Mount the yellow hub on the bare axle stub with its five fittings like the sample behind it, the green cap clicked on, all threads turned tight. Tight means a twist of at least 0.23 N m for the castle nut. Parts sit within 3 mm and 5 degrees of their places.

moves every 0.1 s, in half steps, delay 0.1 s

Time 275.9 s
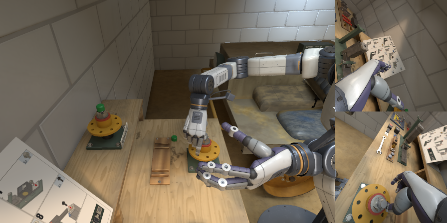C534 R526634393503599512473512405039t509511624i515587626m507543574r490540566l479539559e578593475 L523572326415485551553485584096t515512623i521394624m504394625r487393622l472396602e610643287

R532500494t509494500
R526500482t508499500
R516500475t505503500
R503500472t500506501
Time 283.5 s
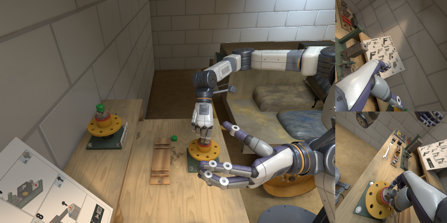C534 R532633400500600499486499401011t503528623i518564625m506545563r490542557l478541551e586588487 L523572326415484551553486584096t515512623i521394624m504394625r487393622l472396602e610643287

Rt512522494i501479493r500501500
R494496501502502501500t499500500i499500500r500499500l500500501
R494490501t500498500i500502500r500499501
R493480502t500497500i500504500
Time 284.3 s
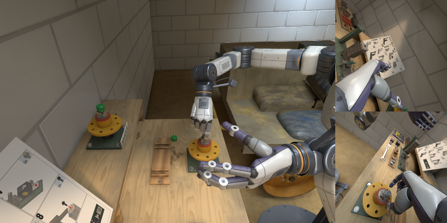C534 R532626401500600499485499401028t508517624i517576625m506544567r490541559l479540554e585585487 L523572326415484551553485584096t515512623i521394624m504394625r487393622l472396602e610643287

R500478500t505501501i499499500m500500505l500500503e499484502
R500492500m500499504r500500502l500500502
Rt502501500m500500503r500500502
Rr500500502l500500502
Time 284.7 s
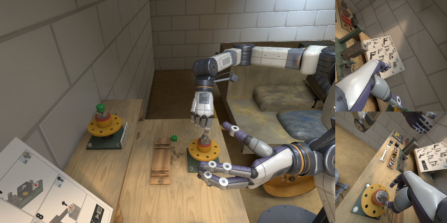C534 R532622401500600499485499401027t514518625i515575625m506543573r490540563l478539558e585582487 L523572326415484551553485584096t515512623i521394624m504394625r487393622l472396602e610643287

Rm500500501r500500502
R499490502t500504500i500497500
R495472506t501508499i501492499m500500498r500500499l501500499
R483480520501498506500t500504500i500497500m500500499r500500501l501500500
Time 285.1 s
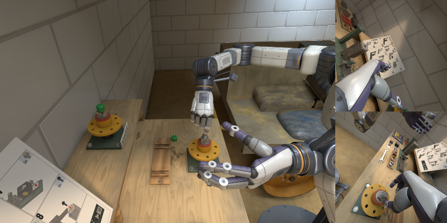C534 R531620401500600499485499401023t515520624i515574625m506543574r490540565l478539559e585582487 L523572326415484551553485584096t515512623i521394624m504394625r487393622l472396602e610643287

R469512539500492517500t500498500i500502500m500500501
R458544554501488526500m500500501
R455558559502488528500m500500501
R455562559502488528500t500498500
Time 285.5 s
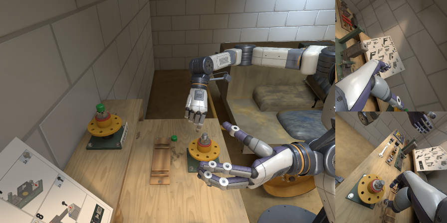C534 R524624410486599500491498400023t515520624i516574625m506543574r490540566l479539559e587584490 L523572326415484551553485584096t515512623i521394624m504394625r487393622l472396602e610643287

R456562557502486528500e526526519
R457562555500486530500
R457564558500488530500
R459562556502488528500
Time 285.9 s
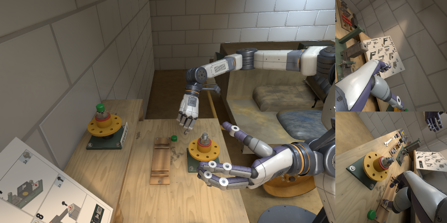C534 R513638422465594497501498400024t515519624i516574625m506543574r490540566l479539559e593590493 L523572326415484551553485584096t515512623i521394624m504394625r487393622l472396602e610643287

R459558552501488526500
R466548542501490523500
R476534529501492516500
R487520518500496510500
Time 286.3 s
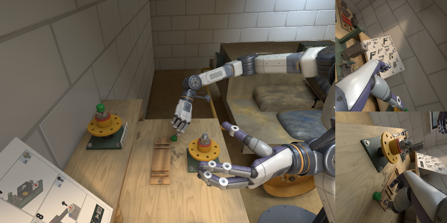C534 R505649433449586494510499400024t515519624i516574625m506543574r490540566l479539559e596598494 L523572326415484551553485584096t515512623i521394624m504394625r487393622l472396602e610643287

R495508506
hold
hold
hold
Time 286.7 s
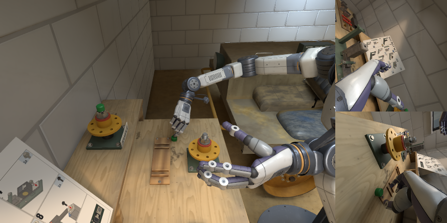C534 R503651434447585494511499401024t515519624i516574625m506543574r490540566l479539559e597600494 L523572326415484551553485584096t515512623i521394624m504394625r487393622l472396602e610643287

hold
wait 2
R500522500502498501500
R499542502
R500546500e499516492
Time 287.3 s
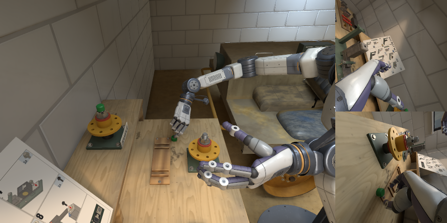C534 R503654434447584494512500401024t515519624i516574625m506543574r490540566l479539559e597601493 L523572326415484551553485584096t515512623i521394624m504394625r487393622l472396602e610643287

R500536500e499510494
R500522500
hold
hold
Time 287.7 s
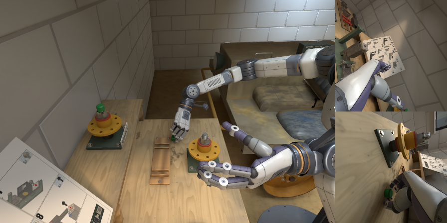C534 R503660434447584494512500401024t515519624i516574625m506543574r490540566l479539559e596604492 L523572326415484551553485584096t515512623i521394624m504394625r487393622l472396602e610643287

Rt500505500i499496500
hold
Rt500505500i500496500
Rt500504500i500496500
Rt500504500i500496500
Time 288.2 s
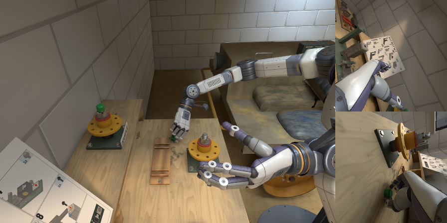C534 R503660434447584494512500401018t515524624i515571625m506543574r490540566l479539559e596604492 L523572326415484551553485584096t515512623i521394624m504394625r487393622l472396602e610643287

Ri500496500
Rt500504500i500495500
Rt500501500i500498500
Rt501506499i501494499m500500499r500500499l500500499
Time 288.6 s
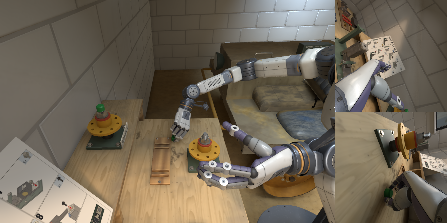C534 R503660434447584494512500401014t515527624i515567626m506543574r490540566l479539559e596604492 L523572326415484551553485584096t515512623i521394624m504394625r487393622l472396602e610643287

Rt501511497i502490497m500500497r500500497l500500497
R500498500t501512496i502488496
R500488500t501513496i502487496m500500497r500500497
R500472500t501513497i501487497m500500497r500500497l501500498
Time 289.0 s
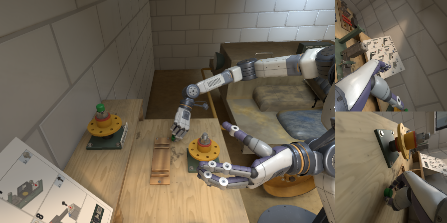C534 R503660434447584494512500401011t515528624i516566625m506544572r490540563l479539557e596603492 L523572326415484551553485584096t515512623i521394624m504394625r487393622l472396602e610643287

R504450495i501488497m500500497l501501498
R511434488m500500497r500500497l501501498
R527430470m500500497r500500497l500500498
R543432452e507462520
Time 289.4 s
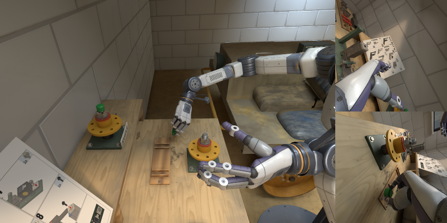C534 R505648432446584494511500401011t515528624i515566625m507544568r491540560l479540554e597600494 L523572326415484551553485584096t515512623i521394624m504394625r487393622l472396602e610643287

R550436442m500500497r499501497l500500498
R552436439
R552438439
R550436442m500501498r500501499l500501499
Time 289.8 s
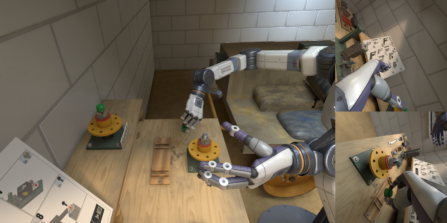C534 R516634420446584494511501401011t515528624i515566625m507544565r490541557l479540552e598592498 L523572326415484551553485584096t515512623i521394624m504394625r487393622l472396602e610643287

R551436441
R552440439
R551450441r500502499l500501499
R546466447
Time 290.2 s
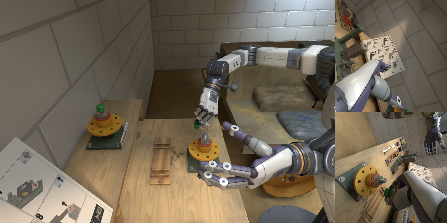C534 R527621407446584494512501401012t515528624i515566625m507545563r490541557l478541551e597587498 L523572326415484551553485584096t515512623i521394624m504394625r487393622l472396602e610643287

R529498467
R512522487
R501522498
hold
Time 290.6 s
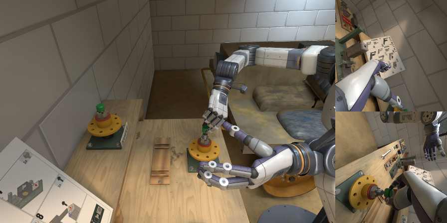C534 R533621401447584494511500401012t515528624i515566625m507545563r490543556l478542551e595587496 L523572326415484551553485584096t515512623i521394624m504394625r487393622l472396602e610643287

hold
hold
R500500500
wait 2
R502506501502500501500
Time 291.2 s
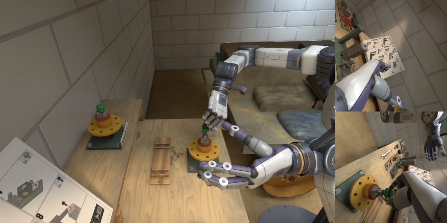C534 R532621401447584494512500401012t515528624i515566625m507545563r490543556l478542551e595587496 L523572326415484551553485584096t515512623i521394624m504394625r487393622l472396602e610643287

R502512501503500502500e500498500
R502516501503500502500e500498500
R502516501
R500518500
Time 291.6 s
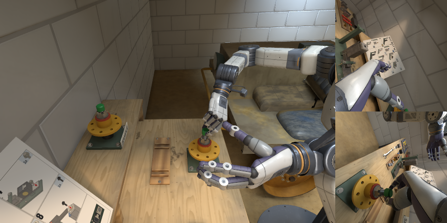C534 R533624401446584496512502401012t515528624i515566625m507545563r490543556l478542551e595587496 L523572326415484551553485584096t515512623i521394624m504394625r487393622l472396602e610643287

R500518500
R500512500
hold
hold
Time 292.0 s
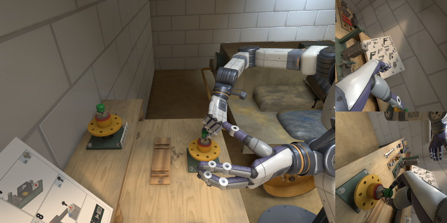C534 R533627401445584496512502401012t515528624i515566625m507545563r490543556l478542551e596589496 L523572326415484551553485584096t515512623i521394624m504394625r487393622l472396602e610643287

R500500500t501506499i501493499
R500498500t501500500i500499500
R499490502501500488500t500498500i500502500
R497484500501500478500t500496500i500504500
R494478498501502471500t500494500i500505500m500499503r500499502l500499501
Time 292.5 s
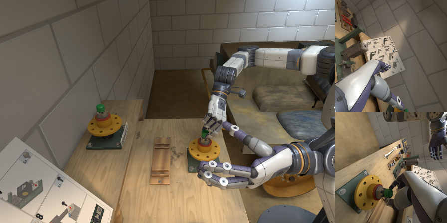C534 R533626401450587496512502401015t515527624i515568626m507545563r490543556l478542551e595588496 L523572326415484551553485584096t515512623i521394624m504394625r487393622l472396602e610643287

R494474495504502468500m500500506r500497503l501497503
R495480489503500465500m500498507r500498506l500499504
R496488482503500465500t500499500m500500506r500499504l500499503
R494496478503500465500m500500505l500499506
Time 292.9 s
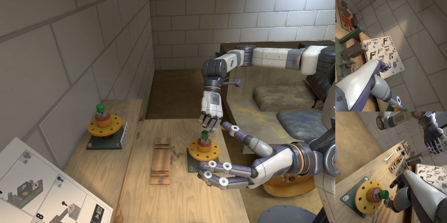C534 R533622400473596498511501401021t515521624i515573626m507543569r490540560l478540554e588585490 L523572326415484551553485584096t515512623i521394624m504394625r487393622l472396602e610643287

R495500476502500467500m500500502r500501504
R497504478502500470500m500500502e468494459
R497506483502500477500r500500502
R499514492501500488500m500500502r500500502
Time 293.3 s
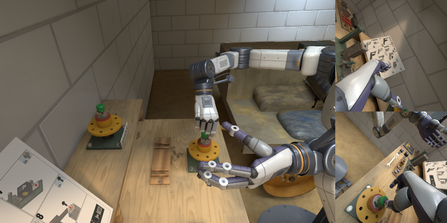C534 R532622395497600500512500401022t515521624i515573626m507543573r490541564l478539559e580584481 L523572326415484551553485584096t515512623i521394624m504394625r487393622l472396602e610643287

R500524497r500499501
R502528501
R499534502
R499536502500500497500
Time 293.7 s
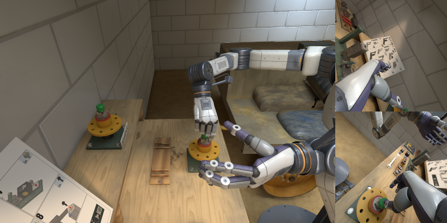C534 R533623394499600500512500401023t514520624i515573626m507543574r490540566l478539559e579585479 L524572326415484551553486584096t515512623i521394624m504394625r487393622l472396602e610643287

R499538502t500502501
Rt501503501
R498536503
R498524503
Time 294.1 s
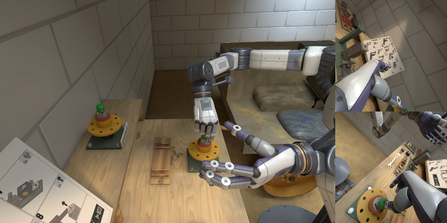C534 R533623394499600502511502401023t514520624i515573626m507543574r490540566l478539559e578584478 L524572326415484551553486584096t515512623i521394624m504394625r487393622l472396602e610643287

R498512503
R496500502t502503501
R498492506t501503500
R498492526t501502500
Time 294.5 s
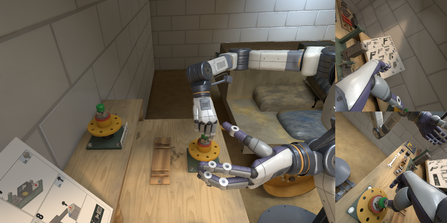C534 R532623394500600501512501401021t515522625i515573626m507543574r490540566l478539559e578584478 L523572326415484551553485584096t515512623i521394624m504394625r487393622l472396602e610643287

R497496545t500499500
R498510533t499498500e515498521
R497522510
R497524500
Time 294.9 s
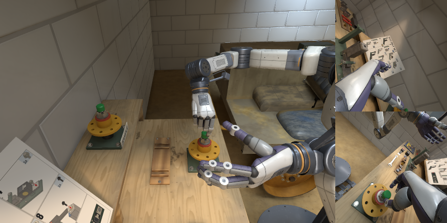C534 R532623401500600500512500401021t515522625i515573626m507543574r490540566l478539559e581584482 L523572326415484551553486584096t515512623i521394624m504394625r487393622l472396602e610643287

R498520499
R500512500
hold
hold
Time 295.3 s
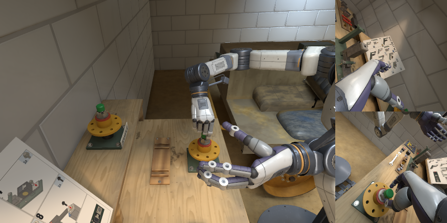C534 R532627401500600500512500401021t515522625i515573626m507543574r490540566l478539559e582586482 L523572326415484551553485584096t515512623i521394624m504394625r487393622l472396602e610643287

hold
Rt500507500i500494500
hold
Rt500507500i500493500
Rt500501499i500493499
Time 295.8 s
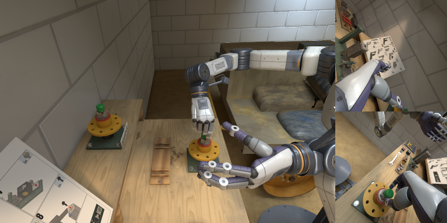C534 R532627401500600500512500401015t515526625i515569626m507543574r490540566l478539559e582586482 L523572326415484551553485584096t515512623i521394624m504394625r487393622l472396602e610643287

Rt500502499i500497499
Rt501508498i501493498m500500499
Rt501514497i502489497m500500497r500500497l501501498
Rt501517495i502485496l501501497
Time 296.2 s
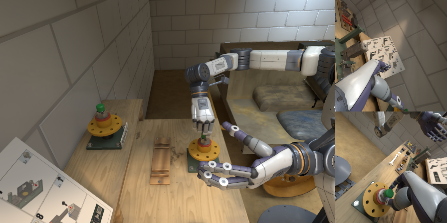C534 R532627401500600500512500401013t515526625i515566625m507543574r490540566l478539559e582586482 L523572326415484551553485584096t515512623i521394624m504394625r487393622l472396602e610643287

Rm500500497r500500497
R500496500m500500497r500500497l501500498
R500494500t501515496m500500497l500500498
Rm500500497r500500497l500500498
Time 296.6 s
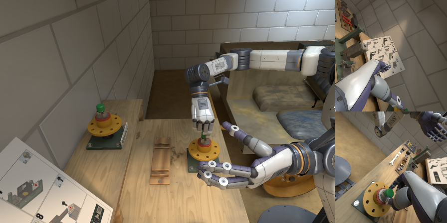C534 R532627401500600500512500401011t515528624i515566625m507543571r490540562l479540556e582586482 L523572326415484551553485584096t515512623i521394624m504394625r487393622l472396602e610643287

hold
Rm500500497r500500497l500501498
hold
Rt501511497i502489497
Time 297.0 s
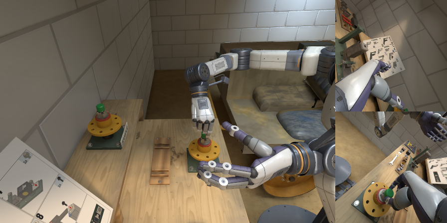C534 R532627401500600500512500401011t515528624i515566626m507543567r491540558l479540553e582586482 L523572326415484551553485584096t515512623i521394624m504394625r487393622l472396602e610643287

Rt500504499i500496499m500500501r500500501l500499501
R501494498t500499500i500501500m500500502
R501478498t500497500i500503500
R503458500t500495500i500505500
R510450503500500507500t500485500i500516500m500500502r500500503l500500502
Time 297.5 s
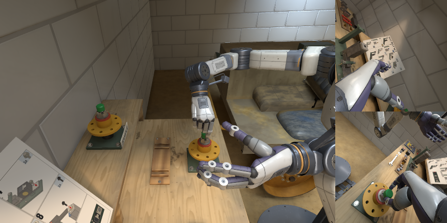C534 R532624401500600500512500401014t515526624i515567626m507543567r491540559l478540554e581585482 L523572326415484551553485584096t515512623i521394624m504394625r487393622l472396602e610643287

R521450505498500516500t500479500i500521500m499500505r500500504l501499503
R528458508497500525500m499500505r500499503
R535472510498500530500m499500504r500500502l501499502
R536476509496500532500i500502500r499500502l500500502
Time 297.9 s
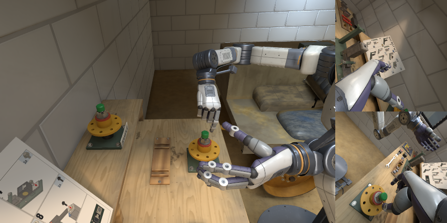C534 R535614402489599499512500401043t515507625i515588626m506543572r491540562l479539557e585581487 L523572326415484551553485584096t515512623i521394624m504394625r487393622l472396602e610643287

R536478509496500532500r499501503e546490546
R534480508496500532500m500500501r500500502e545488543
R531482508496500529500r500500502l500500501
R524488505497500520500r500500501
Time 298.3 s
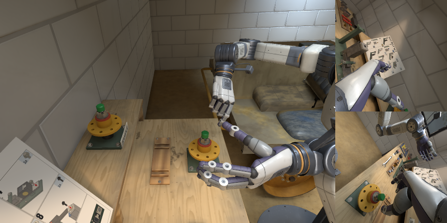C534 R542609403464593496511500401047t515504624i515590626m506543574r490540565l479539559e595579497 L523572326415484551553485584096t515512623i521394624m504394625r487393622l472396602e610643287

R515492503498500513500
R509496502
R503498500499500502500
hold
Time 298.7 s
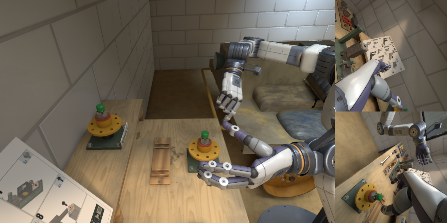C534 R545606404454588495511500401047t515504624i515590626m506543574r490540566l479539559e599579501 L523572326415484551553485584096t515512623i521394624m504394625r487393622l472396602e609643287

hold
hold
hold
hold
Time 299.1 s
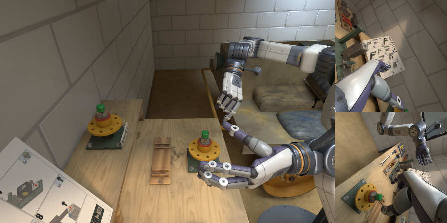C534 R545606404454588495511500401047t515504624i515590626m506543574r490540566l479539559e600579501 L523572326415484551553485584096t515512623i521394624m504394625r487393622l472396602e609643287

hold
hold
hold
hold
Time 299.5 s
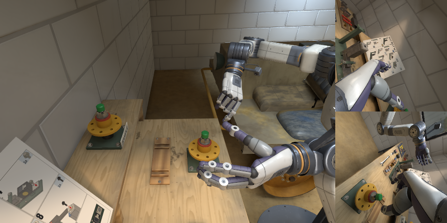C534 R545606404454588495511500401047t515504624i515590626m506543574r490540566l479539559e600579501 L523572326415484551553485584096t515512623i521394624m504394625r487393622l472396602e609643287

done
